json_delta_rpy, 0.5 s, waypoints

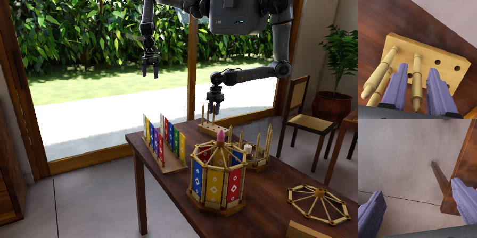R 310 -435 303, 0 0 -100, 0 100 0, 94. L 226 13 123, 0 -1 -100, 0 100 -1, 29. Base. Camera 1378 626 600, -74 -56 -38, -61 79 1

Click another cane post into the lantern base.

{"right": {"position": {"x": 0.1, "y": -0.2, "z": 0.1}}, "left": {"position": {"x": 0.1, "y": -0.4, "z": -3.4}, "rotation": {"roll": 0.2, "pitch": -0.1, "yaw": 0.0}, "grip": 0.00}}
